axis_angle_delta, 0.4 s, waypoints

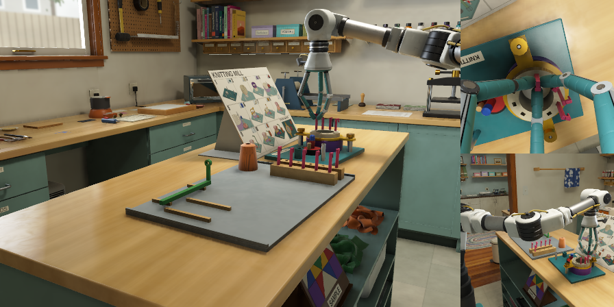R 559 -580 116, 0 -5 -100, -87 -48 2, 4, tips 0 -8 199, 8 4 199, -7 4 199. Camera 278 780 311, 39 -89 -23, -92 -39 -1

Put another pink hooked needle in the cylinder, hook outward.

position: 0.1 0.0 -1.2; rotation: 0.61 -0.34 -0.71 0.6; gripper: 0.0; thumb: 0.0 0.6 -0.2; index: -0.8 -0.4 -0.3; middle: 0.8 -0.4 -0.3
